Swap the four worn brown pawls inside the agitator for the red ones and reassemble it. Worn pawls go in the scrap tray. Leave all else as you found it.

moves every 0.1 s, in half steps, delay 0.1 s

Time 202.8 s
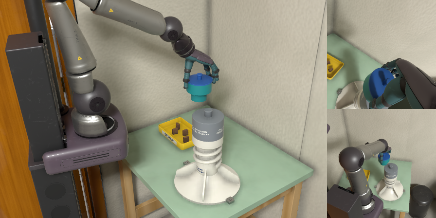C529 R523636538499600500587501549085t514498625i521600626m504595626r488594621l472594607e426544498

R530516431498488499500
R518530458
R507528480
R500518493
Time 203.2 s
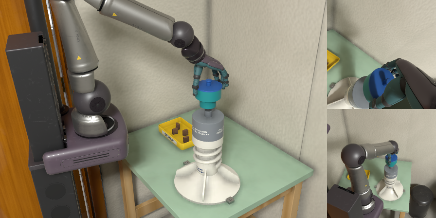C529 R529638527499600500584501554085t514498625i521600626m504595626r488594621l472594607e430544500

R500508497
hold
hold
hold
R498504499501500498500
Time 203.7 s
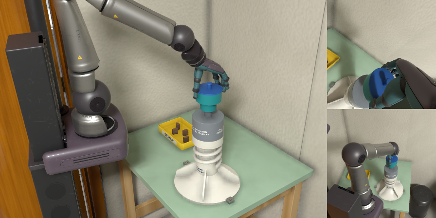C529 R529640527500600499584501554085t514498625i521600626m504595626r488594621l472594607e432544501

R497508500501500496500
R496512499
R498516499
R498522499501500498500
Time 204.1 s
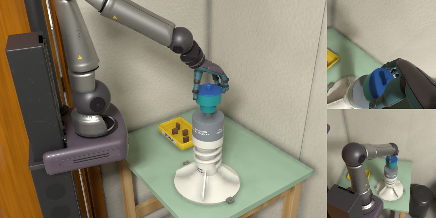C529 R529641527501600499584499554085t514498625i521600626m504595626r488594621l472594607e432544501

R500528497
R500530497
R500528497t501517501i498490502
R500518497
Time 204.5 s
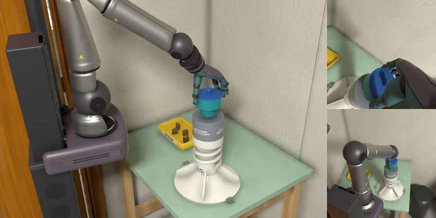C529 R529645527502600500584499554085t514498625i521600626m504595626r488594621l472594607e434543502

R498510499
hold
hold
R498500499
